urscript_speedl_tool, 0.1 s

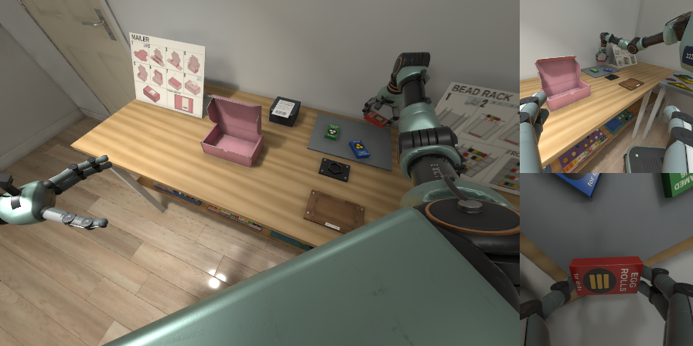R 501 492 632, 17 97 19, -64 -4 76, 78, tips 0 -47 145, 12 48 146, -12 47 147. L -344 346 199, 89 21 40, 41 -1 -91, 126, tips 0 84 140, 12 -83 141, -12 -83 141. Base. Head -22 55. Camera 584, 0 82 57, 100 0 0

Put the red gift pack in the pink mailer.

speedl(in_tool([0.172, 0.181, -0.089, -0.56, 0.29, 0.02]), a=5) # right
rq_move(128) # right
set_thumb([0.000, 0.000, 0.000]) # right
set_index([0.000, 0.009, 0.000]) # right
set_middle([0.000, 0.000, 0.000]) # right
speedl(in_tool([0.000, 0.000, 0.000, 0.00, 0.00, 0.00]), a=5) # left
rq_move(0) # left
set_thumb([0.000, 0.000, 0.000]) # left
set_index([0.000, 0.000, 0.000]) # left
set_middle([0.000, 0.000, 0.000]) # left
set_base([0.000, 0.000, 0.00])
set_head([0.00, 0.00])
